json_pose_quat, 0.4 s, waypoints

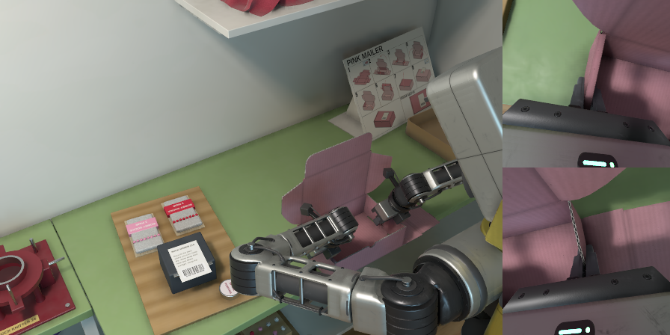R 457 -155 20, 43 1 -90, 1 -100 -1, 3. L 453 86 32, 44 0 -90, 0 -100 0, 9. Base. Camera -254 689 1060, 67 -40 -63, -52 -85 -2
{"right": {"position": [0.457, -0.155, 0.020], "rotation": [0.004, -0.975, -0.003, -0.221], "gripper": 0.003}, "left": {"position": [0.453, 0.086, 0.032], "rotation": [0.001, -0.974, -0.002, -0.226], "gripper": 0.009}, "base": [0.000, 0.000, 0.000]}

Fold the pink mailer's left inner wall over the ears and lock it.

{"right": {"position": [0.456, -0.157, 0.010], "rotation": [0.003, -0.975, -0.005, -0.224], "gripper": 0.000}, "left": {"position": [0.456, 0.090, 0.026], "rotation": [0.047, -0.973, 0.007, -0.224], "gripper": 0.024}}
